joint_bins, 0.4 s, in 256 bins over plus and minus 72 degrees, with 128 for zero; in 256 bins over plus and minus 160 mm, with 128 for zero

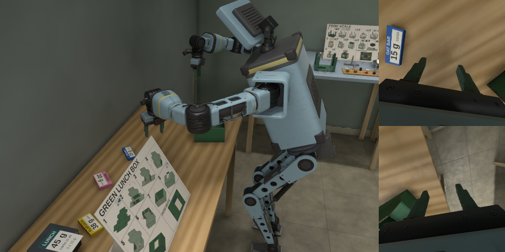R joints 116 36 -78 95 91 -103 57, 529 -183 193, 0 -1 -100, 3 -100 1, 60. L joints 110 56 -88 91 88 -78 -4, 567 334 86, 13 -11 -99, -64 -77 0, 68. Torso joints 414. Base. Camera -99 1537 904, 32 -81 -50, -93 -36 -2

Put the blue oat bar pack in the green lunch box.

128 128 128 128 128 128 128 139 127 127 129 119 130 128 119 158 128 128 128 128
